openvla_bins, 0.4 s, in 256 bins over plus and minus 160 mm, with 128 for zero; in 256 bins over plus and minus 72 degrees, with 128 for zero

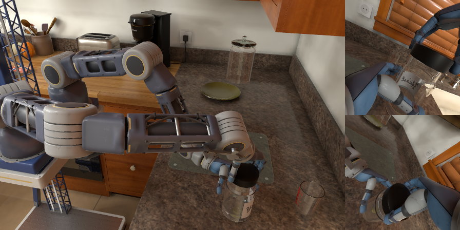R 194 155 721, -3 82 56, 81 -31 49, 74, tips 12 -5 105, 18 80 106, 3 83 106, -10 77 103. L 196 221 778, 17 72 -67, -98 8 -16, 81, tips 13 17 100, 18 -97 101, 3 -96 101, -10 -98 98. Camera 674, 2 -85 -52

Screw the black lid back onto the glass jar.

129 132 131 122 130 125 186 128 128 128 128 128 128 128 128 128 128 128 128 130 136 121 128 128 128 255 128 128 128 128 128 128 128 128 128 128 128 128
